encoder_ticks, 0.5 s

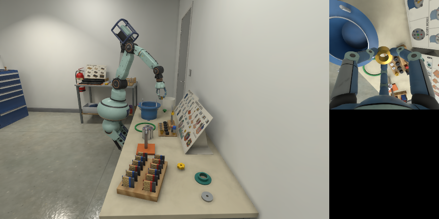R joints 28 8 111 14 48 15, 392 -183 231, 13 4 -99, 62 -79 5, 32, tips 0 -24 146, 20 11 146, -22 12 146. Torso joints 247. Base. Camera 340 -1651 612, 6 94 -33, 100 -5 5
2370,2137,3316,2204,2593,2222,32,0,-24,146,20,11,146,-22,12,146,247,0,0,2048

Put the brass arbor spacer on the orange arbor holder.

2433,2137,3329,2214,2595,2152,17,0,-7,138,2,-1,136,-2,-2,135,247,0,0,2048
